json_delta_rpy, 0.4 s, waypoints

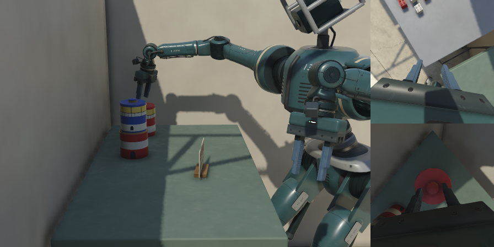R 411 -723 178, 14 -20 -97, -82 -57 0, 49. L 435 460 243, 22 11 -97, 42 -91 0, 48. Base. Camera 1042 1184 602, -39 -88 -27, -91 40 0

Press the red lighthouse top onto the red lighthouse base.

{"right": {"position": {"x": 0.2, "y": 0.0, "z": -27.7}}, "left": {"position": {"x": 0.0, "y": -0.1, "z": 0.0}}}
